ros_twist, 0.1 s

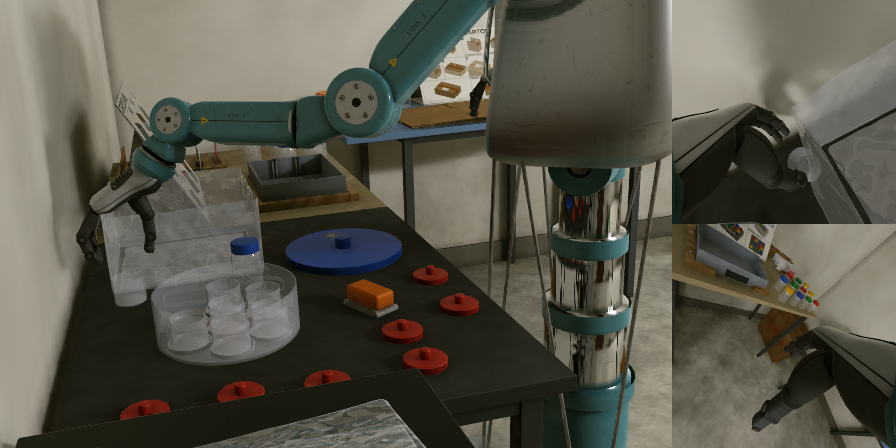R 356 -466 942, 0 0 -100, 100 0 0, 96, tips 15 -12 123, 21 106 124, 4 106 125. L 568 502 888, 11 -8 -99, -58 -81 0, 62, tips 15 -8 125, 24 -85 125, 6 -86 126. Base. Camera -342 1220 1262, 55 -78 -31, -83 -56 -6

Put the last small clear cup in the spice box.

right_twist: {linear: {x: 0.000, y: 0.000, z: 0.000}, angular: {x: 0.00, y: 0.00, z: 0.00}}
right_gripper: {position: 0.096}
right_thumb: {thumb_x: 0.000, thumb_y: 0.000, thumb_z: 0.000}
right_index: {index_x: 0.000, index_y: 0.000, index_z: 0.000}
right_middle: {middle_x: 0.000, middle_y: 0.000, middle_z: 0.000}
left_twist: {linear: {x: 0.000, y: 0.000, z: 0.000}, angular: {x: 0.00, y: 0.00, z: 0.00}}
left_gripper: {position: 0.062}
left_thumb: {thumb_x: 0.000, thumb_y: 0.000, thumb_z: 0.000}
left_index: {index_x: 0.000, index_y: 0.000, index_z: 0.000}
left_middle: {middle_x: 0.000, middle_y: 0.000, middle_z: 0.000}
cmd_vel: {linear: {x: 0.000, y: 0.000}, angular: {z: 0.00}}
